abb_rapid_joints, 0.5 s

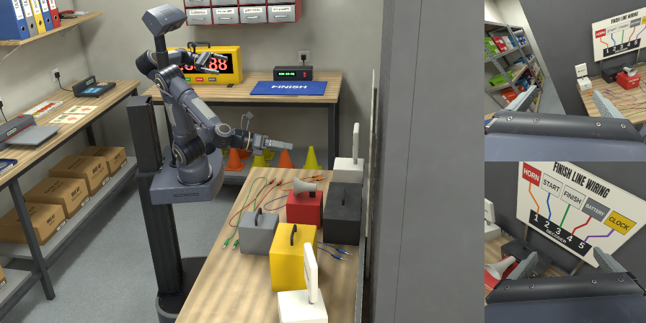R joints 52 -5 0 109 81 47 36, 439 -488 1243, 96 3 -29, 17 -87 46, 110. L joints 34 -43 -39 115 46 85 61, 188 384 1317, 93 -31 -20, -36 -87 -34, 110. Torso joints 585. Base. Camera 344 -2006 1957, -3 89 -45, 100 0 -8
T_ROB_R: MoveAbsJ [52.3,-5.0,-0.2,108.9,80.6,46.8,36.2], vmax, fine, tool0;
T_ROB_R: g_MoveTo 110.0;
T_ROB_L: MoveAbsJ [34.1,-42.6,-38.5,115.4,46.4,85.5,61.3], vmax, fine, tool0;
T_ROB_L: g_MoveTo 110.0;
Set_torso [584.8];
Set_base [0.0,0.0,0.0];

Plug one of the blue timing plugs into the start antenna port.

T_ROB_R: MoveAbsJ [54.4,14.5,17.7,90.0,99.6,11.7,20.8], vmax, fine, tool0;
T_ROB_L: MoveAbsJ [34.2,-42.6,-38.4,115.3,46.4,85.4,61.3], vmax, fine, tool0;
